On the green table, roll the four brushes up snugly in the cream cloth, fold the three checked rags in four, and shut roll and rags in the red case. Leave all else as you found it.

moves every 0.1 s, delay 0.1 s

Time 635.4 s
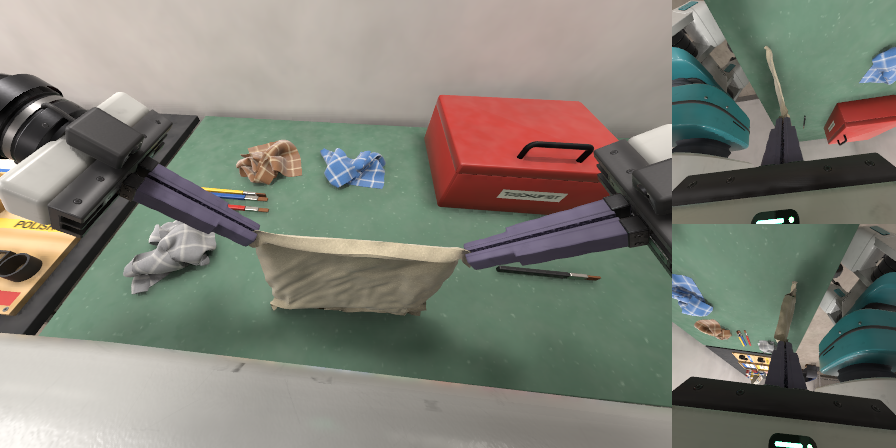C554 R539563283430571508489500401002e638533226 L475563291570571492512500599002e366533257 E506554

R503522520499500491500 L502521520502500509500
R503521522499500492500e495502529 L502522522501499509500
R503522524500501492500e493500529 L502523524501499508500
R503525527500501490500 L503525526502500509500
R503527529499500489500 L503527529502500511500
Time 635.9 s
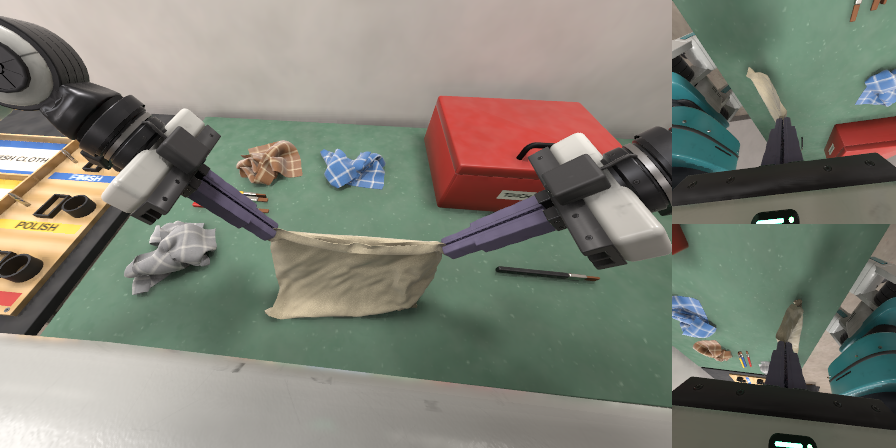C554 R541576294442581506489500401002e635535242 L476576301558581493511501599002e372533271 E506554

R504528532499500488500 L504528532502500512500
R504529534499501488500 L504530534502500512500e525500532
R504529533499501489500 L503530533502500511500e526499529
R504528532500500489500 L503528533502499511500
R504526532500500489500 L504525532502499511500
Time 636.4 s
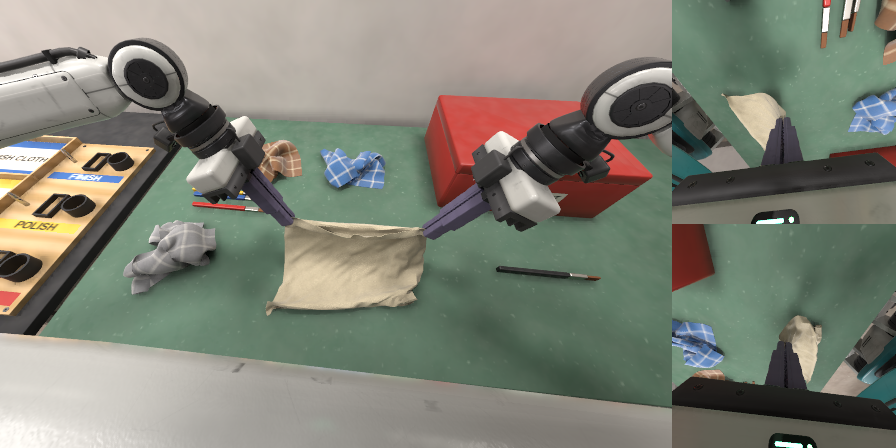C554 R542592311461592503489499401002e627538262 L478592319539592494512501599002e385534288 E506554

R504524532500501489500 L504524531502500511500
R504523531499501489500 L503523531503500511500
R503522530499500489500 L503522530503500511500
R503520528500500489500e475498524 L503520528502500510500
R504518526500500490500 L502518526502500510500
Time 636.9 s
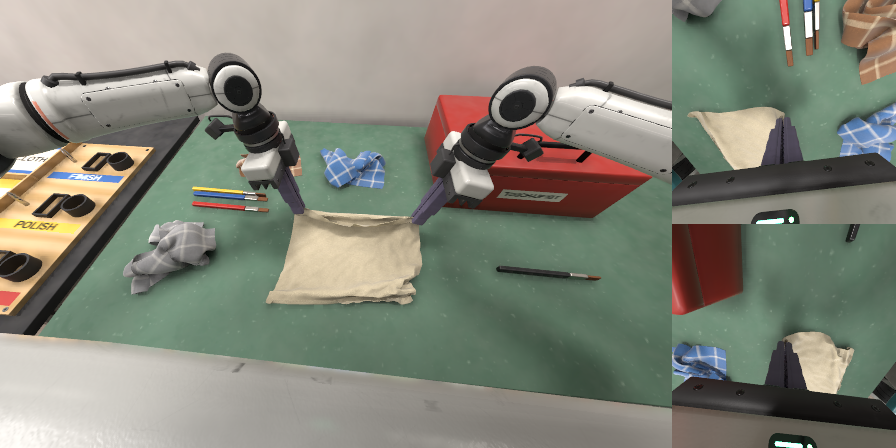C554 R544605329481598501489499401002e613540278 L480605336519598497511500599002e402536301 E506554

R503514523500500493500 L502515523502500508500
R502512519500500495500 L503512519501500505500
R501510516501500496500 L502510516501500503500
R501508513501500497500 L502507514501500503500
R501504508500500498500 L501504509e509498503
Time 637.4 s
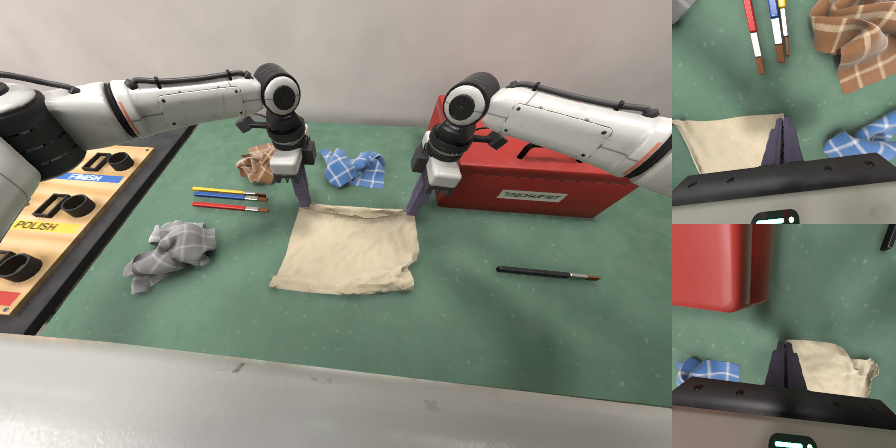C554 R546613340494600500489500401002e602541286 L481613348506600499511501599002e415538307 E506554

hold
hold
hold
hold
L500499500500500500510
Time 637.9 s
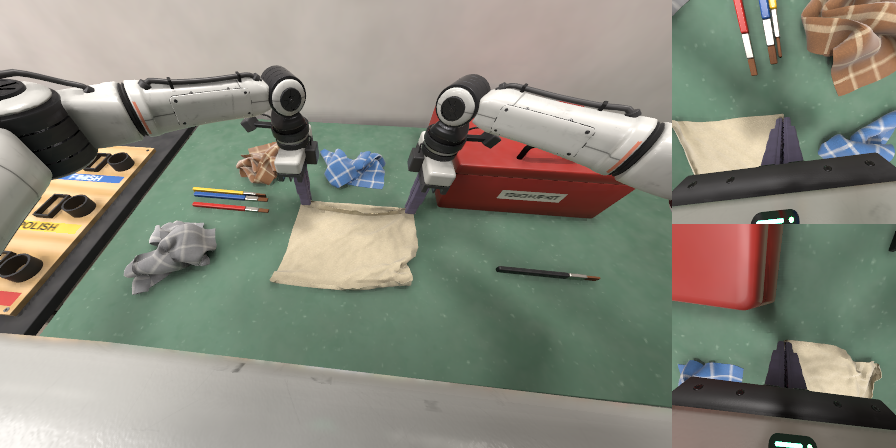C554 R546614343495600500490500401002e600541288 L482614350505600499511500599002e417538307 E506554

R500500500 L500499500500500500522
L500497499
L500494499500500499500
L499490499
L499486498
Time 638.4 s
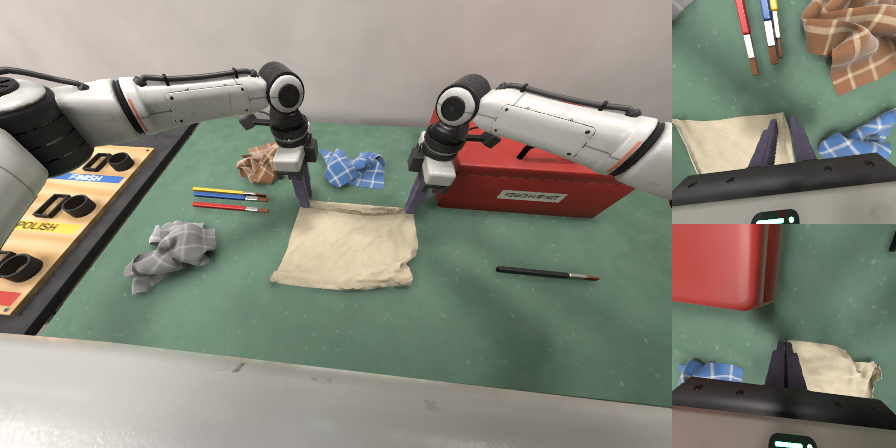C554 R546614343495600500490500401002e600541288 L481612350505600499511500599024e417537307 E506554

L502484495
L506485491500500500497
L513489485501500500500
L520494480502500500500
L526498476502500500494
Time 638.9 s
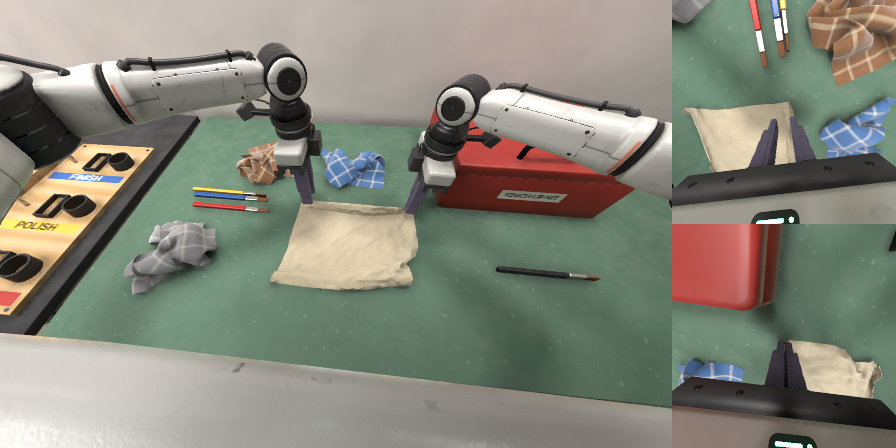C554 R546614343495600500490500401002e600541288 L485605345506600501511498599021e416534307 E506554

L529499473502500500493e514496504
L530500472503500500500e516493504
L531500472503500500496
L531500472502500500500
L531499472502500500500
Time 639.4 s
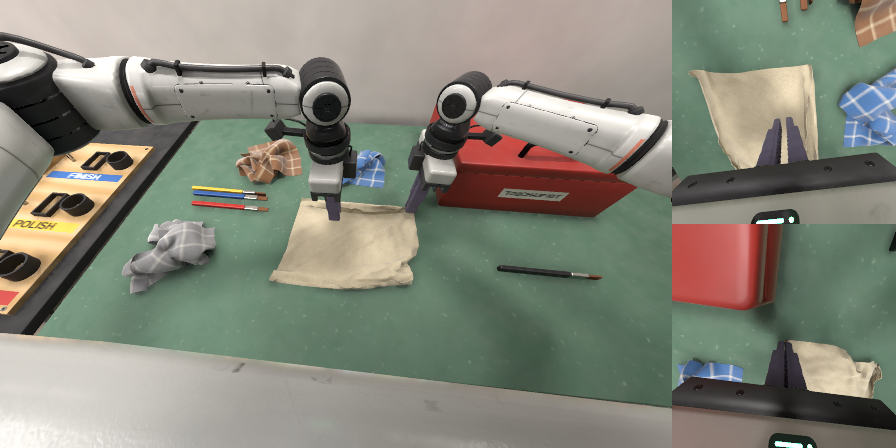C554 R546613343495600500490500401002e600541288 L502604330505600506511493599010e424531309 E506554

L531500472502500500500
L531500472502500500497
L530500472502500500500
L530500472503500500495
L529501474
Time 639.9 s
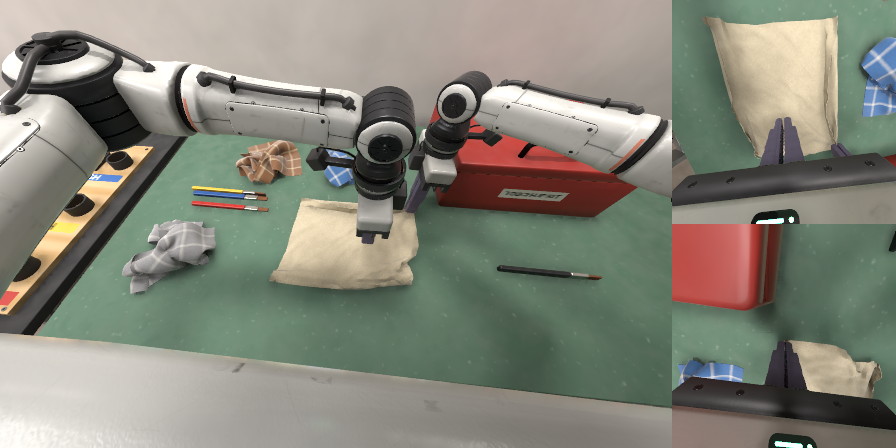C554 R546613343495600500490500401002e600541288 L519604314505599511511489599000e439530311 E506554

L527504477502500499500
L523507480
L519510483e521502497
L515511487
L512512491500501500500
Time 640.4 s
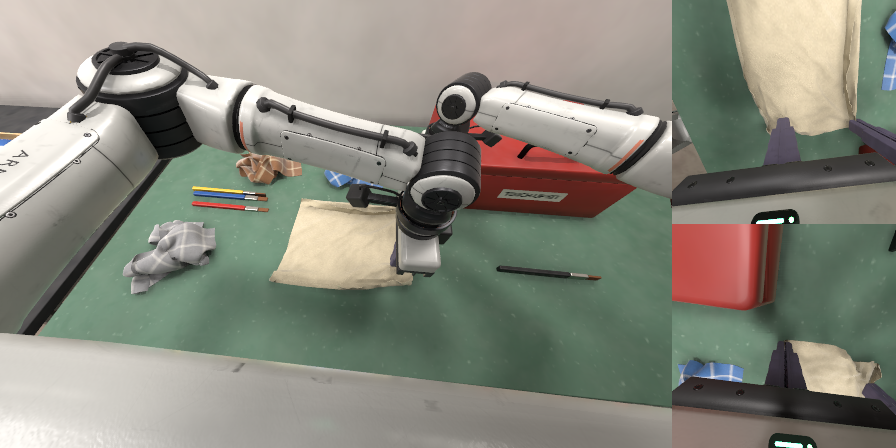C554 R546614343495600500490500401002e600541288 L532608303505599514511486598000e454532310 E506554

L508512494
L505510496
L502509498
L501508500
L500505501
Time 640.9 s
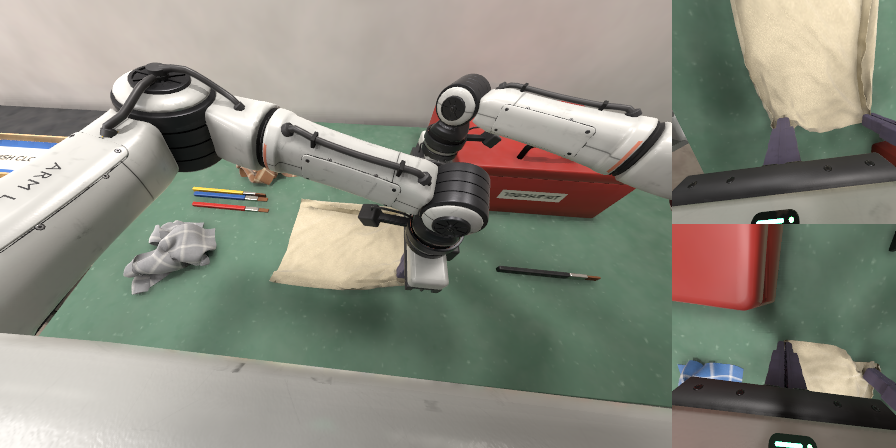C554 R546614343495600500490500401002e600541288 L535614300505599514511486598000e459535309 E506554

hold
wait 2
L500500500
L500501500
L500502500
hold
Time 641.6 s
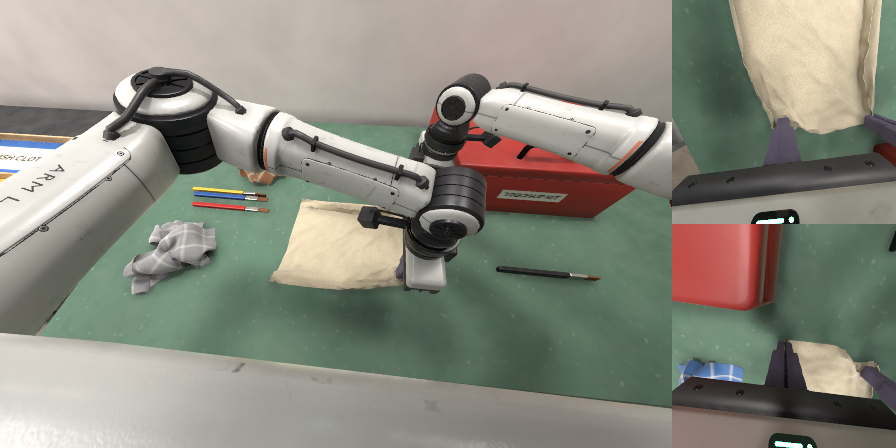C554 R546614343495600500490500401002e600541288 L535615301505599514511486598000e459536309 E506554

L500501500
L500502500
L501502499
L501501496
L502501493
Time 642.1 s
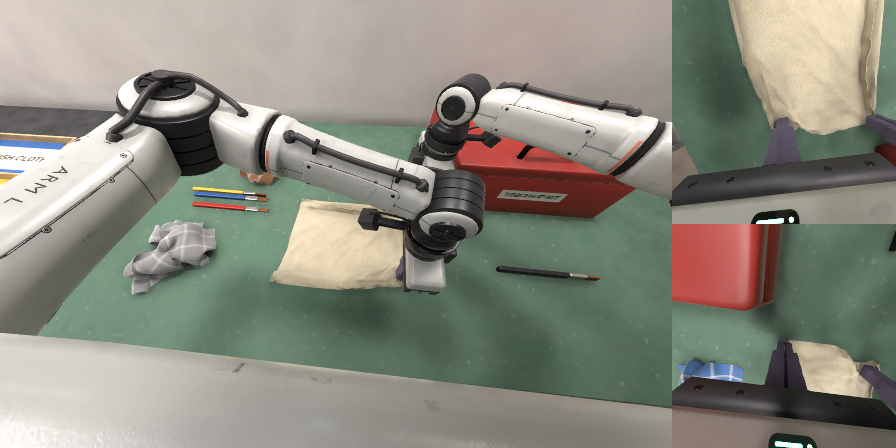C554 R546614343495600500490500401002e600541288 L535616300505599514511486598000e459536309 E506554

L502501492
L501501493
L501502494
L502502493
L502502493
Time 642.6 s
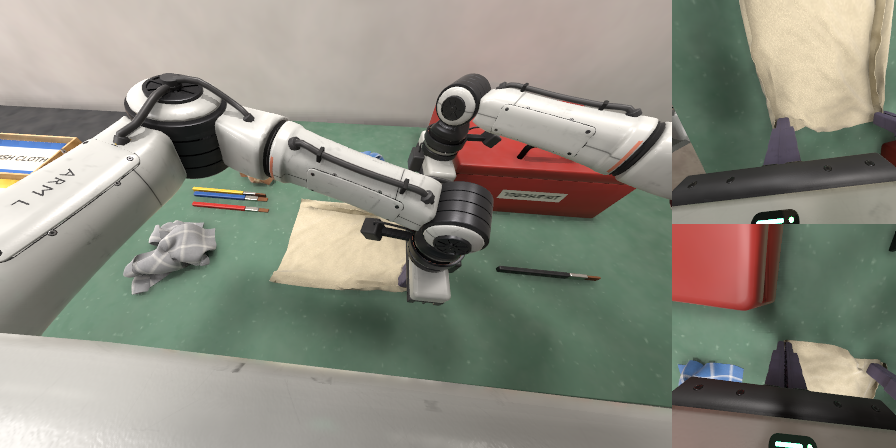C554 R546614343495600500490500401002e601541288 L536616297505599514511486598000e461537308 E506554

L502502493
L501502492
L501502492
L502503492
L502503492
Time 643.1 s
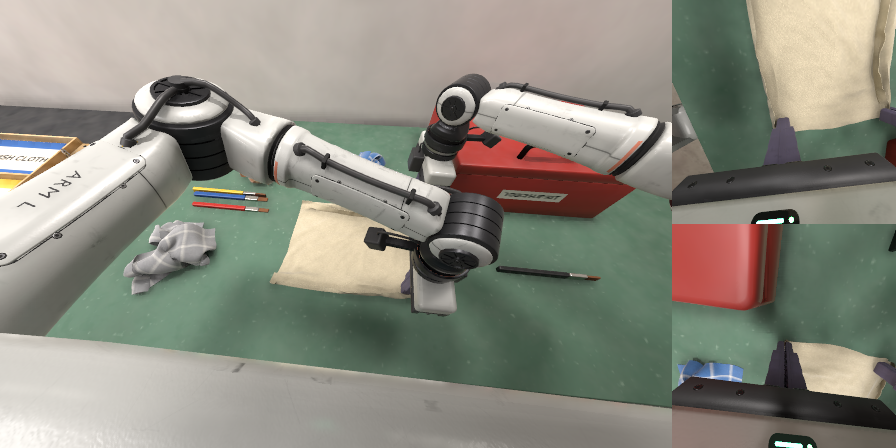C554 R546614342495600500490500401002e600541288 L537617293505599514511485598000e463537308 E506554

L501503492
L501503491
L502503490
L502503490499500500500
L501503489
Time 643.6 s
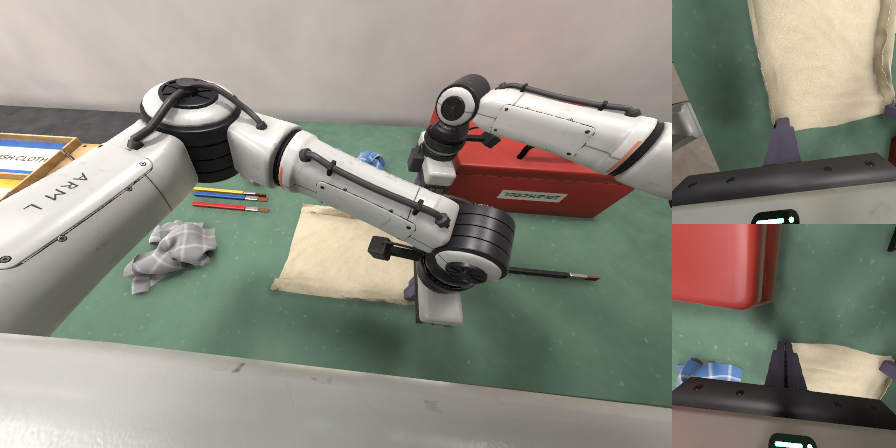C554 R546614342495600500490499401002e600541288 L538616290505599515511485598000e465538307 E506554

L501503489
L502503490
L501503492
L501503494
hold
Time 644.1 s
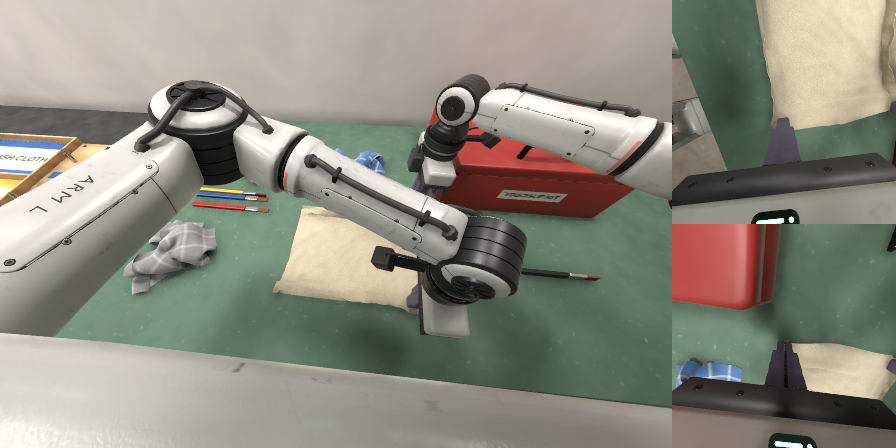C554 R546614342495600499490499401002e600541288 L538616287505599515511485598000e467538306 E506554

hold
hold
R501499503502501500510 L498497498498500500500
R501498504502501500522 L495491500
R500496502501501501500 L488486505499500500500
R500493500501501501500 L481485506
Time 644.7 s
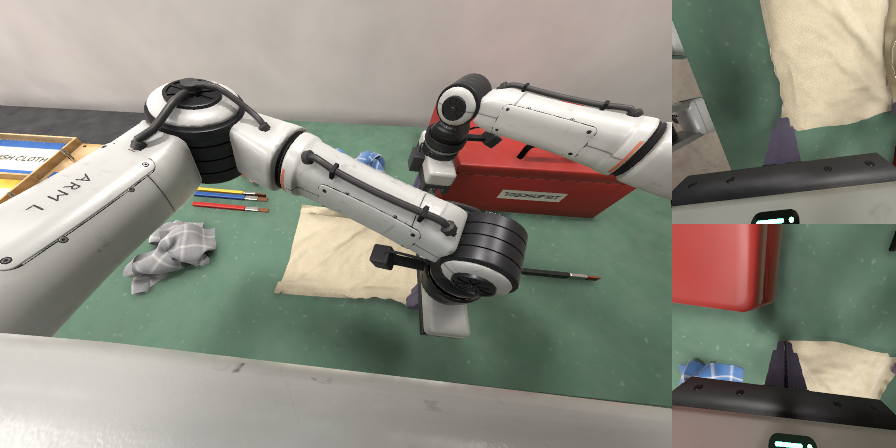C554 R546614343495600501489500401002e601541288 L537615286505599513511486598000e465537307 E506554

R500490499 L473488506
R499487499 L466492506
R495485498 L462496506
R490485498500500500496 L460499507
R481489498 L459501507
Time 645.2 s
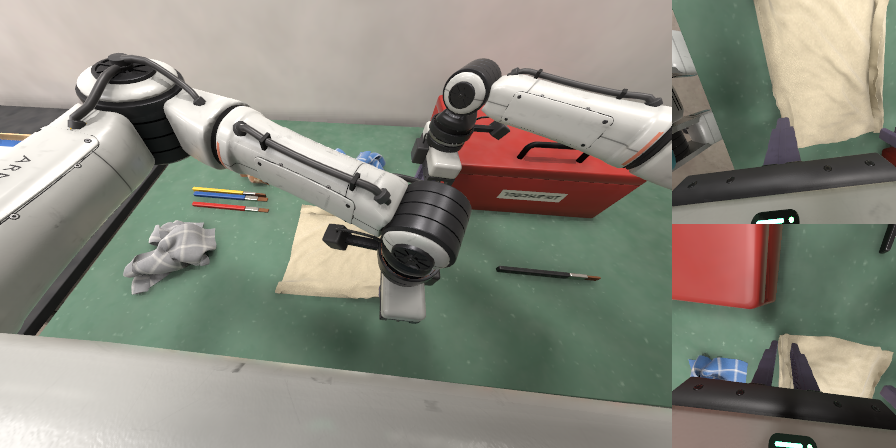C554 R545608342494600502488501401024e602539287 L522609289506599513511487598000e449534310 E506554

R473494498499500500492 L459501507e457495500
R465498499 L459500507e458494497
R461500499500500500496 L460500507e458497494
R459501499e470498514 L460500506e455498492
R459501499500500500497e470496511 L460500506e456499488
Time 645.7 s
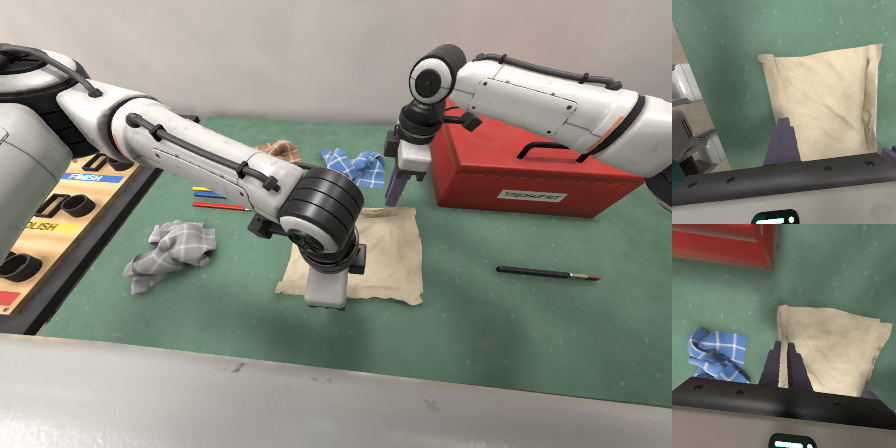C554 R530604342494600501488501401012e591537293 L499609293506599513511486598000e425532309 E506554

R459501499 L462501506e457497486
R459502499 L467504505
R459501500 L475505505
R459501499501500500492 L482506503
R462502499 L487508502
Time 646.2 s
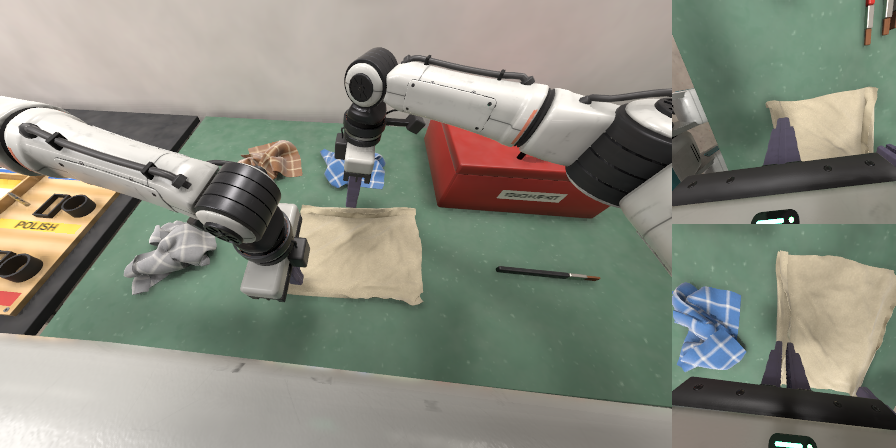C554 R507606341495600501488500401008e573538298 L480611296506599513511487599000e404532302 E506554

R467504499 L491509501
R474507499 L493509501
R480510498 L493509501
R485512498
R489513498 L499502499
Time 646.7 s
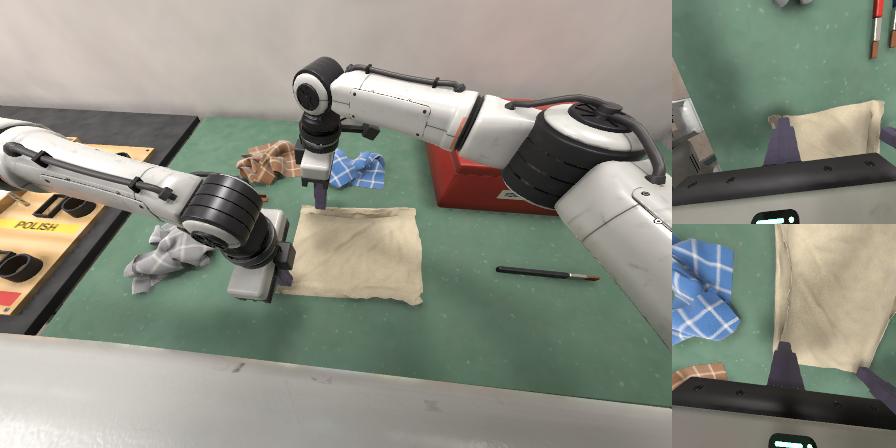C554 R491609340495600502488501401000e557540299 L475615297505599513511487598000e398535299 E506554

R491514499e492504499
R491514498 L500500500
R495508499
hold
hold
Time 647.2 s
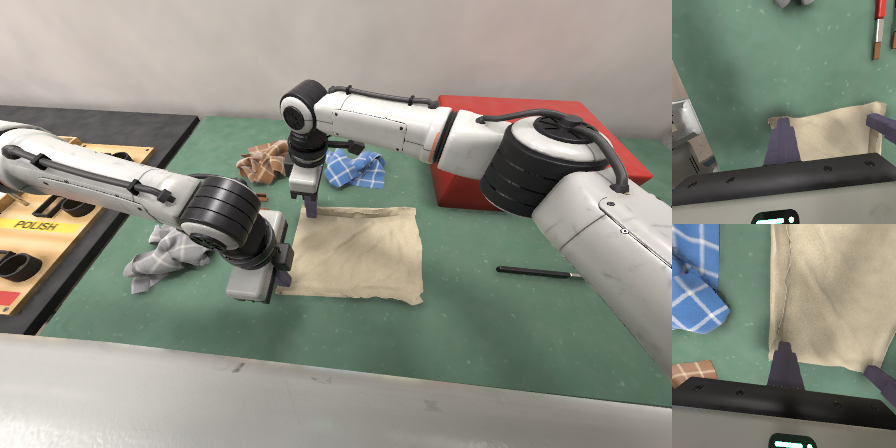C554 R486615339495600502488501401000e553542298 L475615297505599513511487598000e398535299 E506554

hold
R499500500 L500501500
R499501500 L500502500
L500502500
R500501500 L500502500
R500501500 L500502500
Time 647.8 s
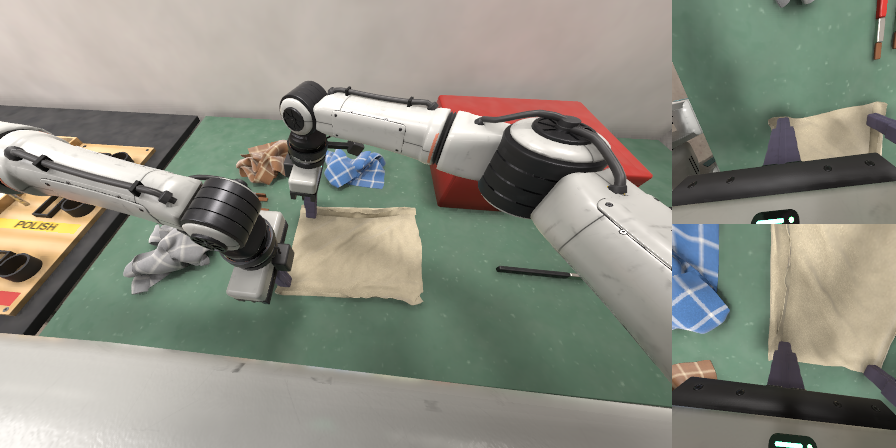C554 R485615339495600502488501401000e553542298 L475616297505599513511487599000e398535299 E506554

L500502500
R500501500 L500501499
L500501497
R500502500 L499502495
L499502493
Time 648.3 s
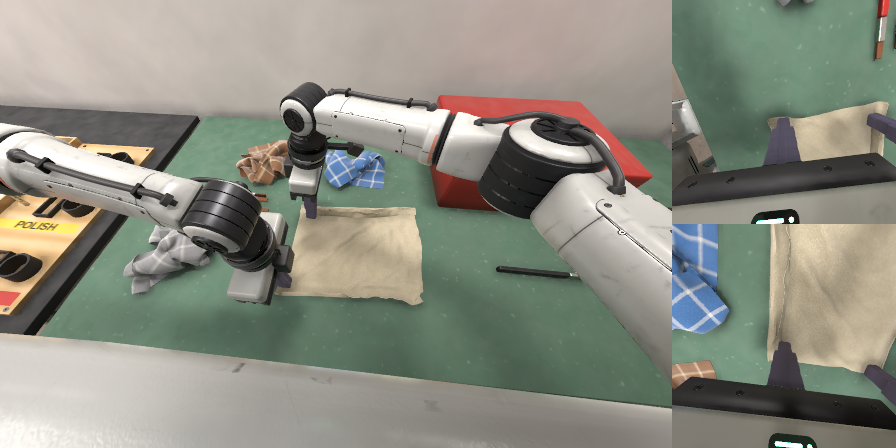C554 R485616339495600502488501401000e552542298 L475616296505599513511487598000e398536299 E506554

L499502493
L499502493
R500501500 L499502493
L499503493
R500501500 L499503493
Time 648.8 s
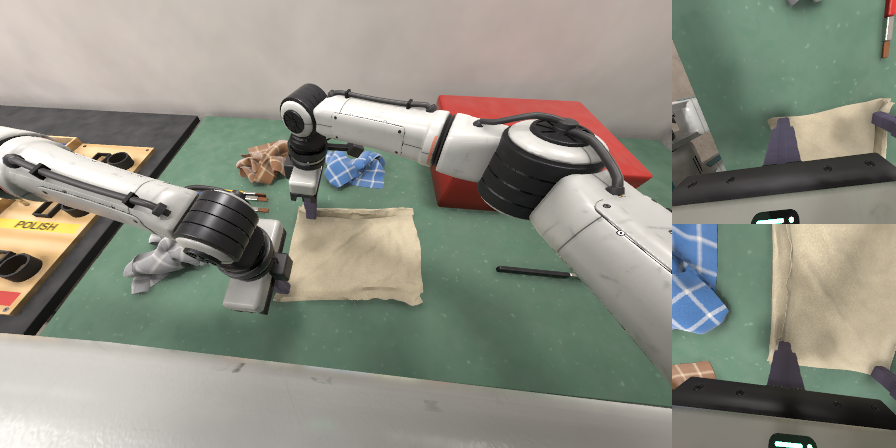C554 R485616339495600502488501401000e552543298 L474616293505599513511486598000e398536299 E506554

R500501500 L499502493
L499502493
R500501501 L499503493
L499503492
R500501500 L498503492
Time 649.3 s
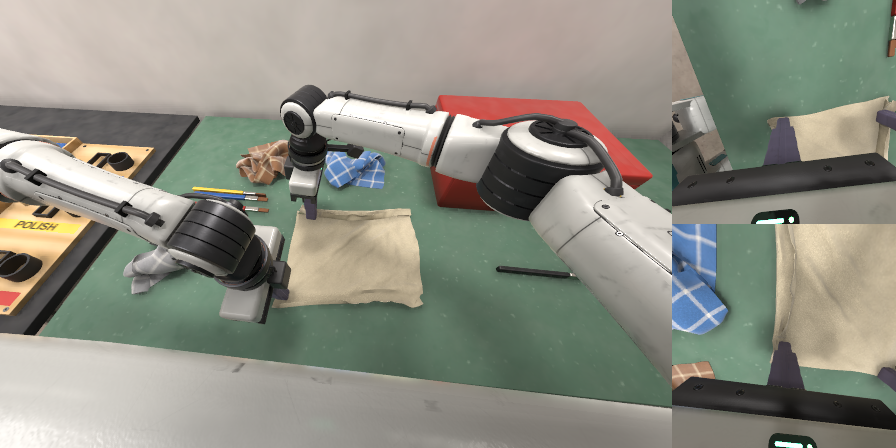C554 R485617339495600502488501401000e552543298 L474616290505599513511486598000e399537299 E506554

L498503492
R500502500 L499503493
L500503495498500500500
hold
hold
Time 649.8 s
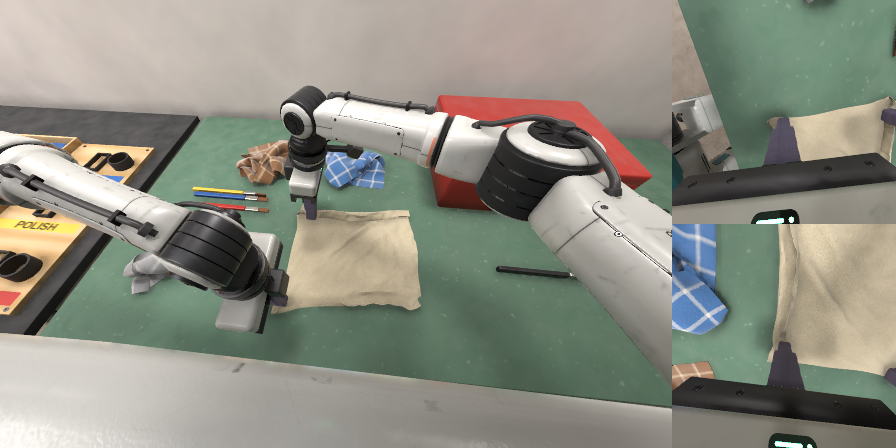C554 R485617339495600502488501401000e552543298 L474617287505599513511487598000e399537299 E506554

hold
R506489499499500500500 L499496502500500500500
R513478497498499500500 L497490506
R519474494 L495484508499500500500
R524477490 L492482510497500501500
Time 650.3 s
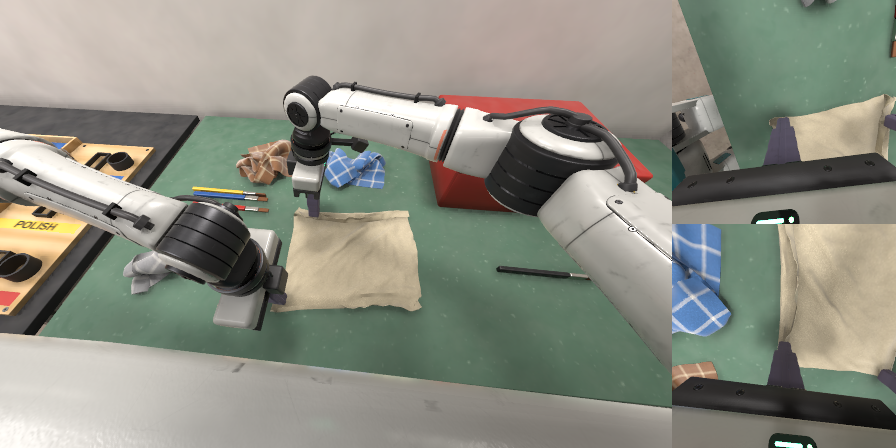C555 R488612339495600501489500401000e555541299 L473614288505599513511487599000e398536298 E506554

R529480489 L491483515496500501500
R532483488 L492486519495500500500
R534486487e537491495 L494491524496500500500
R537487486499500500510e538490493 L495495528498500501500
R541491486499500500507 L497499532
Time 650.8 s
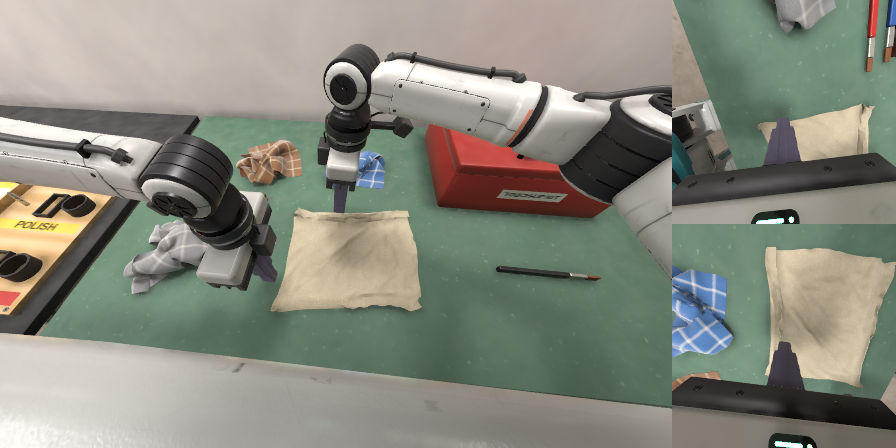C554 R504602333495600501489500401000e575536298 L469607297505600505511494599000e391531294 E506554

R545496486499500499509 L498502534499500501500
R548499486 L498504534499500501500
R551500485499500499503 L497504534499500501500
R552501485e542498476 L498503535499500501500e510497507
R551501486499500498514 L498502535499500501500
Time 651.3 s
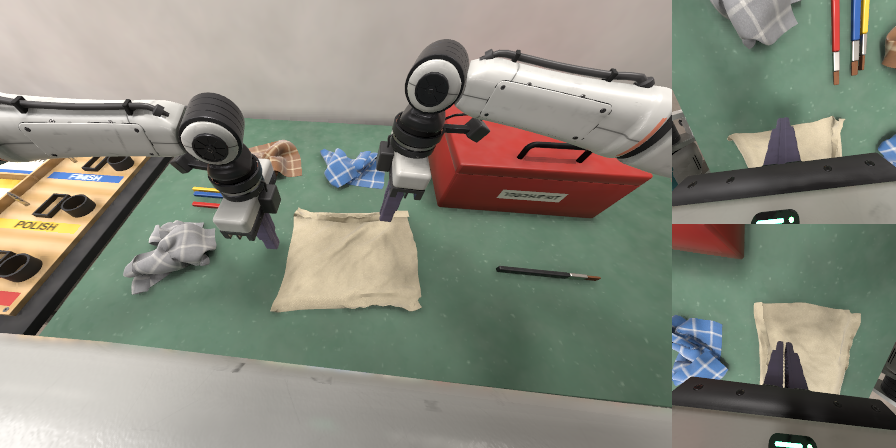C554 R529599325495600501489500401004e599535289 L467607316503600502512497599000e393531295 E506554

R551501486 L498502535500500501500
R551501486499500499504 L498503533500500501500
R551501485499500499500 L498504531500500501500
R551501485499500498504 L497505528499500501500
R551501485e527497463 L497507521
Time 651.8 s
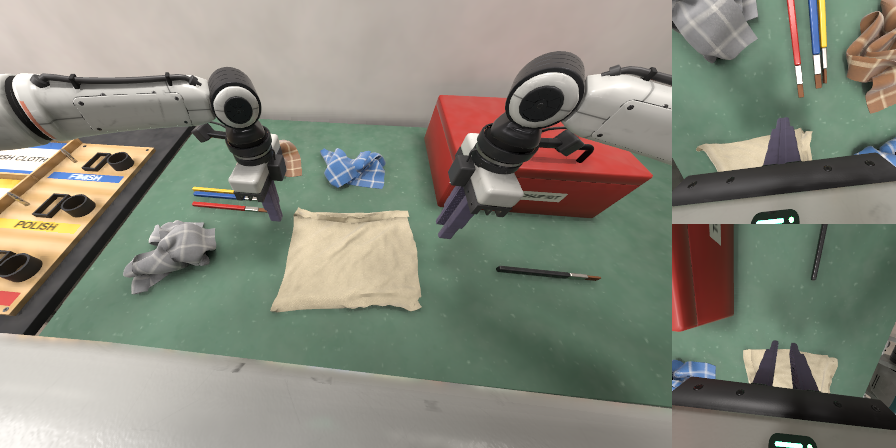C554 R557599317497600500489500401022e620535272 L466609334501600500512500599000e399532299 E506554

R551501486500500499505 L498509515
R551501486500500499500 L497510510
R551501486499500498504 L496510507
R548502486 L497510506
R544504487 L497509505
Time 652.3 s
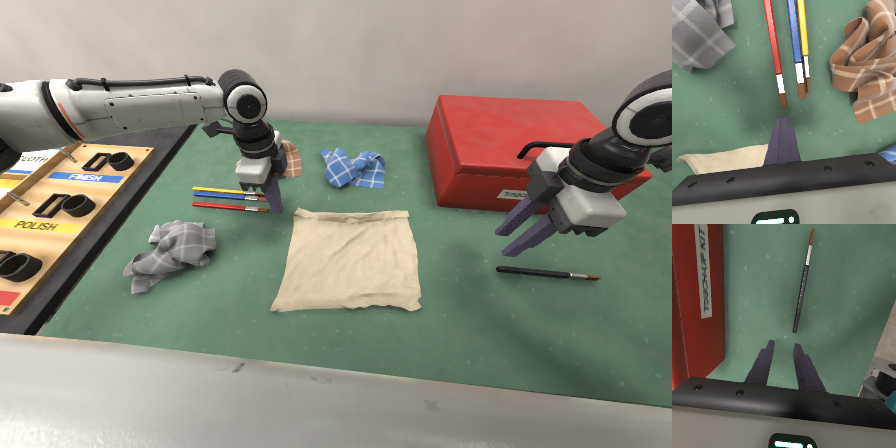C554 R585600309499600500489500401035e632535250 L465613342500600499512501599000e403534301 E506554

R538507489 L497507503
R532510491 L497504502
R528512492 L498502501
R523513494
R513508496
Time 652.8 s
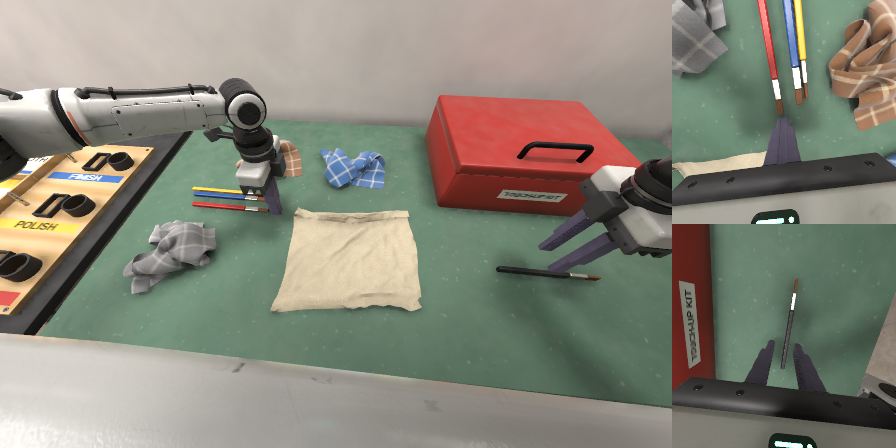C554 R606604303499600500489499401035e637536235 L463617344500600499512501599000e403536301 E506554

R504503499
hold
R500500500
hold
R501503500 L497499499501499501500
R501507500500500499497 L494499499
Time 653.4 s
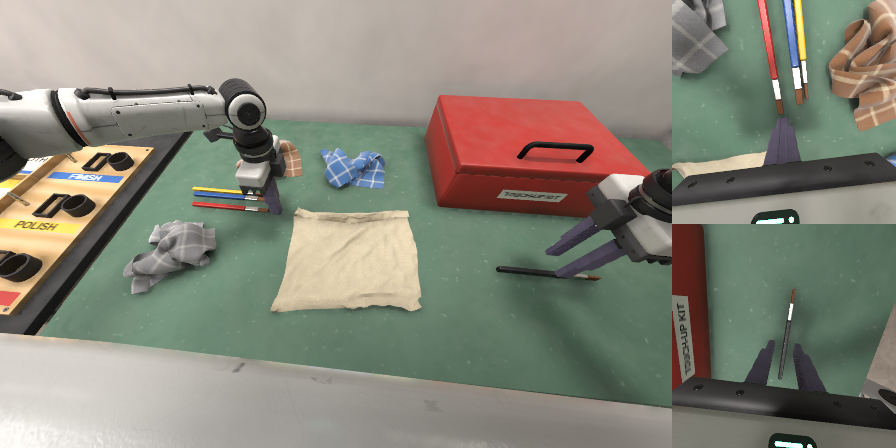C554 R609606302499600500489499401035e637536233 L463617344500600499512501599000e402536301 E506554

R501509499 L493499499
R501509499 L494500500
R502508499 L495500500
R502508500 L495500500
R502508500 L495500500
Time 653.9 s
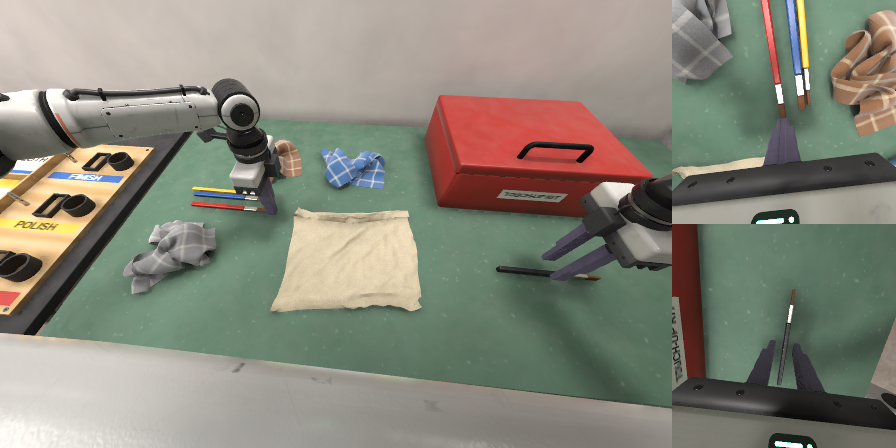C554 R610611302500600499489499401032e637537233 L460616343500600500511500599000e400536300 E506554

R501509499501500500500 L495500501
R501509499 L495500501
R502508499500500500497 L495499500500500500510
R501504500500500500497 L498494500e498494500
R500501500500500500497 L501488501500500500520e500492500
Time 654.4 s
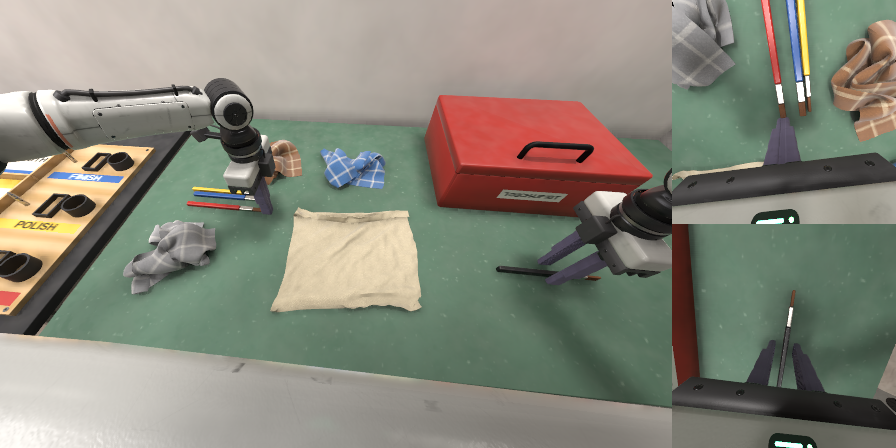C554 R611615302500600500489500401032e637537232 L457616343500600500511500599000e398536299 E506554

L502485501e502492501
Re501498499 L500486501500500500522
L489491505
L478496509500500500515
L473499510
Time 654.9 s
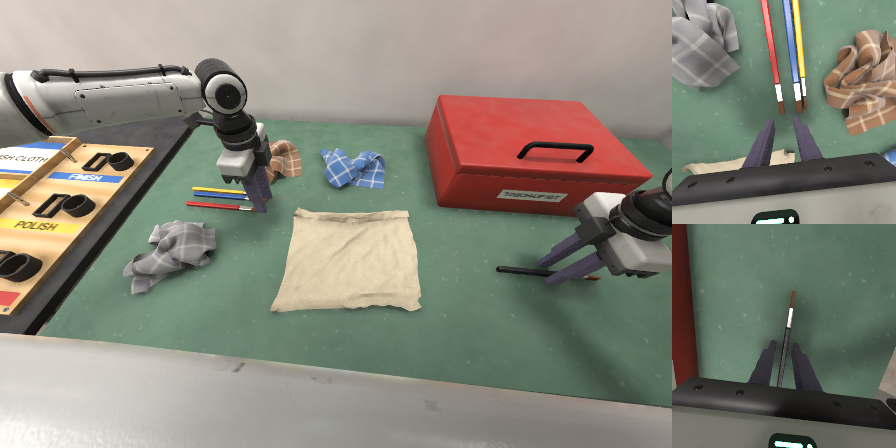C554 R611616302500600500489500401029e637537232 L456610345500600501511499599035e397532298 E506554

L474500510500500500515
L473500510
L473499510500500500515
L473499510
L475501509
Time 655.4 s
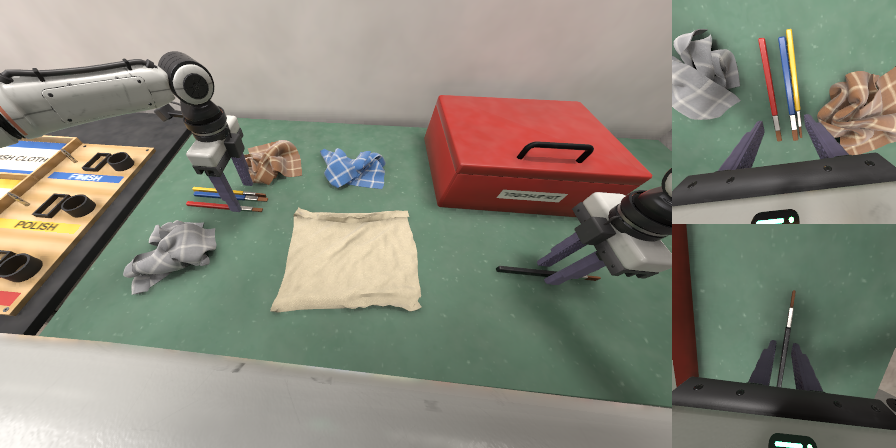C554 R611616302500600500489500401029e637537232 L441609350500600500511500599080e392532294 E506554

L483505505
L492509502
L495510501
L496510501
L496511500
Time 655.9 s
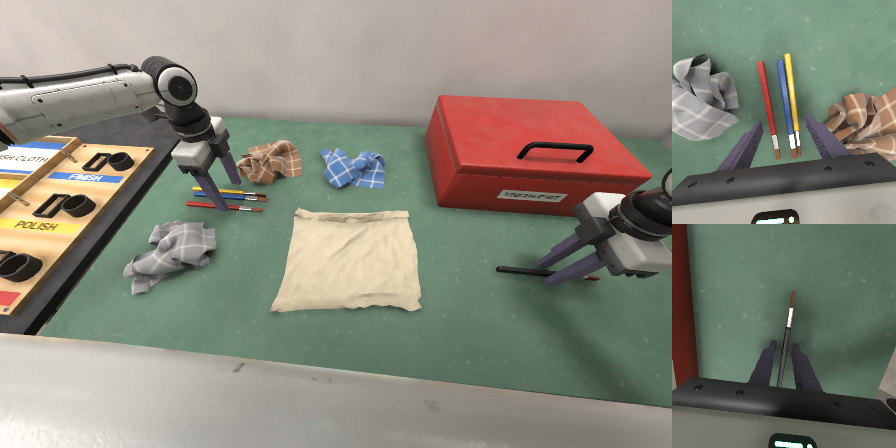C554 R611616302500600500489500401029e637537232 L433612353500600500511500599080e389534292 E506554

L496510500
L497506501
hold
hold
hold
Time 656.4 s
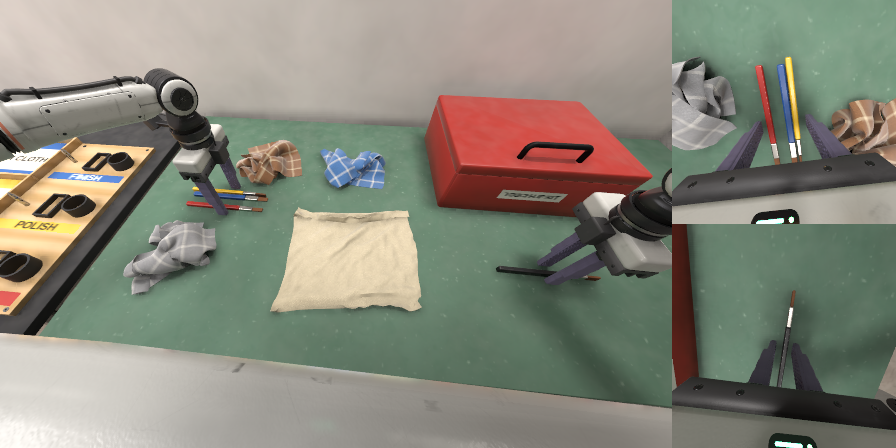C554 R611616302500600500489500401029e637537232 L431616353500600500511500599080e389536292 E506554

hold
L500500500500500500496
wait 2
L500500500500500500496
hold
L500500500500500500496
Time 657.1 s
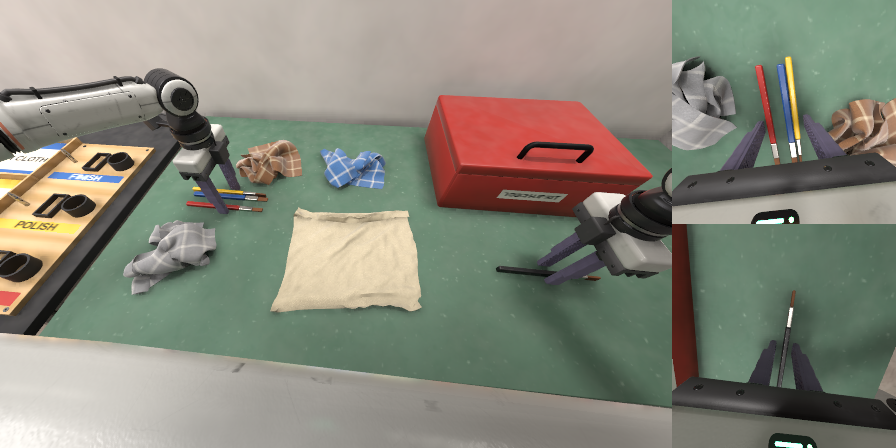C554 R611616302500600500489500401029e637537232 L431616353500600500511500599072e389536292 E506554

R500500500500500500497
L500500500500500500496
hold
L500500500500500500496
hold
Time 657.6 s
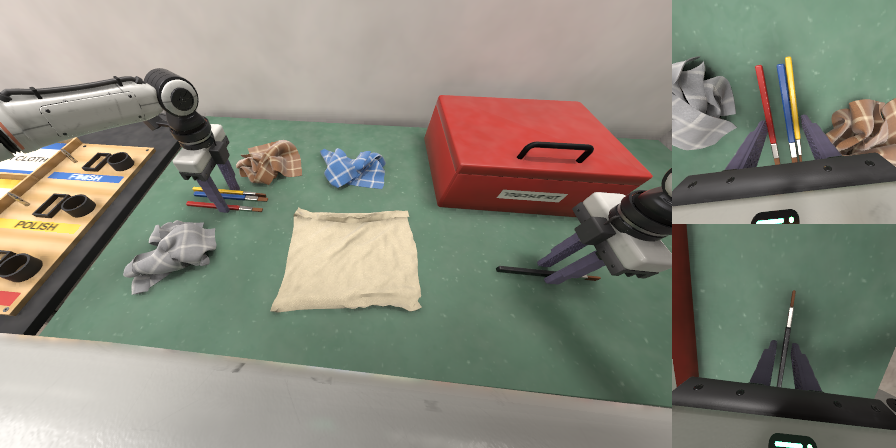C554 R611616302500600500489500401026e637537232 L431616353500600500511500599064e389536292 E506554

hold
L500500500500500500496
hold
R500500500500500500497 L500500500500500500496
R500500500500500500497
